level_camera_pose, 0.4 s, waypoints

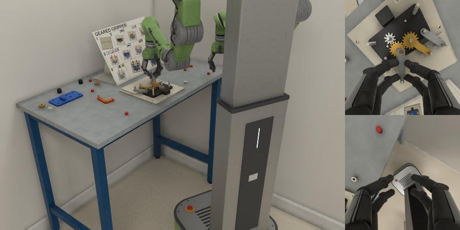R 240 687 1761, 0 100 0, 99 0 -16, 36, tips 19 -26 147, 18 26 146, -18 26 147, -18 -26 147. L -110 705 1726, -1 100 -1, -96 -1 -28, 9, tips 18 10 146, 18 -15 146, -18 -13 146, -18 13 146. Base. Camera 776, 0 48 88, 100 1 0
R560672690500600500599500484036t500500500i500500500m500500500r500500500 L473676682499600499404499472009t500500500i500500500m500500500r500500500 B500500500

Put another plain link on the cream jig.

Rt500501500 L480679690500600499408500460000t500474485i500538477m500537477r500465478
